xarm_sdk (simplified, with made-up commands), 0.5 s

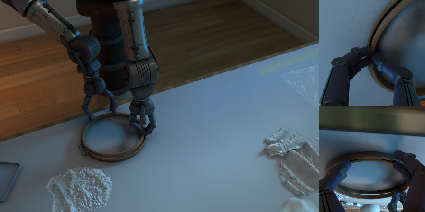R 323 137 18, 22 26 -94, -81 59 -2, 50, tips 0 -31 95, 8 30 97, -8 30 97. L 350 263 22, 6 3 -100, 32 -95 -1, 0, tips 0 5 95, 8 -5 96, -8 -5 96. Camera 880 485 625, -70 -24 -67, -33 95 0
right.set_servo_cartesian([322.5, 137.3, 18.5, -178.6, 19.9, -125.3])
right.set_gripper_position(513)
right.move_thumb(0.0, -31.2, 95.5)
right.move_index(7.6, 30.2, 96.6)
right.move_middle(-7.6, 30.4, 96.5)
left.set_servo_cartesian([350.5, 263.3, 22.4, -179.2, -3.8, 18.7])
left.set_gripper_position(0)
left.move_thumb(0.0, 4.9, 95.5)
left.move_index(7.6, -5.0, 96.1)
left.move_middle(-7.6, -5.0, 96.3)

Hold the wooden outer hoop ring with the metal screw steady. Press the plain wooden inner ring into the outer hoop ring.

right.set_servo_cartesian([322.4, 137.5, 16.5, -178.4, 19.7, -125.3])
right.set_gripper_position(488)
right.move_thumb(0.0, -29.2, 96.5)
right.move_index(7.6, 30.5, 96.6)
right.move_middle(-7.6, 29.5, 96.8)
left.set_servo_cartesian([351.4, 263.5, 20.4, -179.4, -2.9, 18.7])
left.set_gripper_position(37)
left.move_thumb(0.0, 8.4, 95.8)
left.move_index(7.6, -8.4, 96.6)
left.move_middle(-7.6, -8.5, 96.7)
